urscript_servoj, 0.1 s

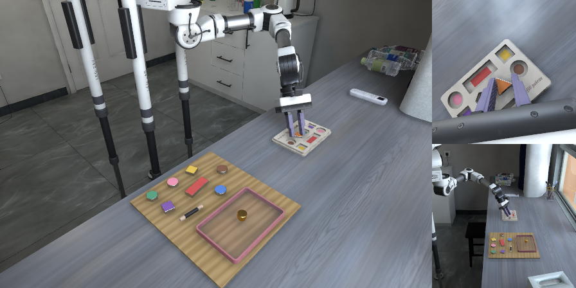R joints -47 95 99 118 104 50 -26, 744 -169 811, 36 -40 -84, -76 -65 -1, 27. Torso joints 554. Base. Camera 838 -1024 1362, -34 73 -59, 91 42 0
servoj([-0.8286, 1.6611, 1.7218, 2.0518, 1.8160, 0.8731, -0.4596])
rq_move(191)
set_torso([0.554])
set_base([0.000, 0.000, 0.0000])

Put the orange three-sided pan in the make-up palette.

rq_move(147)
set_base([0.000, 0.000, 0.0002])
